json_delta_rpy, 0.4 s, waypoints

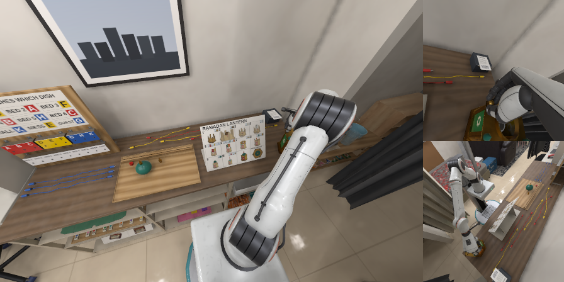R 559 -542 949, 1 0 -100, 76 -65 1, 8, tips 20 50 176, 34 80 178, 9 80 177, -15 61 79, -31 60 72. Base. Head -15 48. Camera 17 134 1597, 65 -17 -74, -26 -97 0

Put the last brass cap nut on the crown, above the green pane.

{"arm": {"position": {"x": 0.1, "y": 0.1, "z": -0.3}, "rotation": {"roll": -0.1, "pitch": 0.0, "yaw": 0.0}, "grip": 0.12, "thumb": {"thumb_x": -3.2, "thumb_y": -4.6, "thumb_z": 0.2}, "index": {"index_x": 5.4, "index_y": 0.9, "index_z": 0.4}, "middle": {"middle_x": -1.8, "middle_y": 5.5, "middle_z": 0.1}, "ring": {"ring_x": 0.1, "ring_y": -1.5, "ring_z": 4.2}, "little": {"little_x": 0.8, "little_y": -1.0, "little_z": 3.2}}, "head": {"pan": -0.1, "tilt": 0.0}}
